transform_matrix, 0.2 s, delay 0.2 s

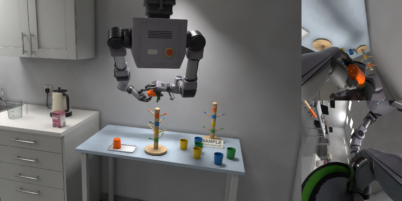R 510 -14 1189, 42 84 -35, -62 54 57, 58, tips 15 10 124, 24 82 125, 5 82 125, -11 40 66, -27 38 59. L 541 -26 1157, -20 -94 26, 23 22 95, 42, tips 10 -16 125, 23 -72 125, 5 -74 124, -12 -43 56, -28 -40 50. Base. Camera -1498 201 1568, 97 -11 -22, -11 -99 3
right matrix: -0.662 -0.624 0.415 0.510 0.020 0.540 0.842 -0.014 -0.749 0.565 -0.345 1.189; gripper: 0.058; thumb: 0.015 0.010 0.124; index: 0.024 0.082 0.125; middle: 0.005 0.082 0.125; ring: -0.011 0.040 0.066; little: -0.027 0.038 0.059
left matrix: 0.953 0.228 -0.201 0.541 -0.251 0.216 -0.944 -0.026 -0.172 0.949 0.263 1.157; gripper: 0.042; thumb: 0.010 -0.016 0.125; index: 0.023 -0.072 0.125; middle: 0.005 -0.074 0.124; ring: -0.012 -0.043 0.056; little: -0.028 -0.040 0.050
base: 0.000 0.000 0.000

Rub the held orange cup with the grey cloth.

right matrix: -0.891 -0.296 0.343 0.527 0.133 0.552 0.823 -0.010 -0.433 0.779 -0.453 1.198; gripper: 0.040; thumb: 0.015 0.026 0.123; middle: 0.005 0.083 0.125; ring: -0.012 0.041 0.065
left matrix: 0.975 0.084 -0.205 0.541 -0.219 0.253 -0.942 -0.030 -0.027 0.964 0.265 1.156; gripper: 0.028; thumb: 0.016 -0.050 0.116; index: 0.022 -0.059 0.122; middle: 0.005 -0.059 0.120; little: -0.027 -0.040 0.051
